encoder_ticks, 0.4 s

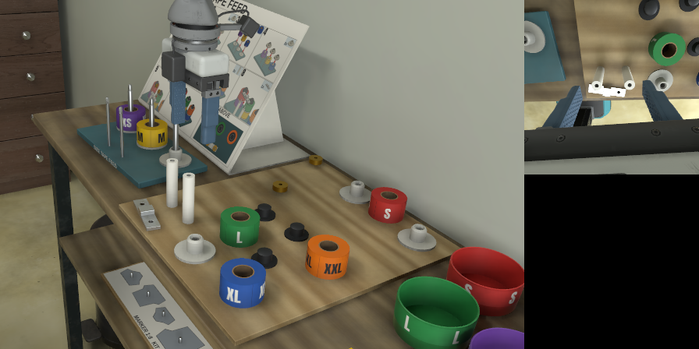R joints 34 25 121 0 34 -38, 427 -242 974, 0 0 -100, 8 -100 0, 75. Torso joints 571. Camera 41 -984 1319, 51 73 -45, 84 -54 7
2430,2337,3428,2050,2430,1613,75,571

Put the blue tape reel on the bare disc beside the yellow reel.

2552,2399,3324,2049,2473,1492,75,571
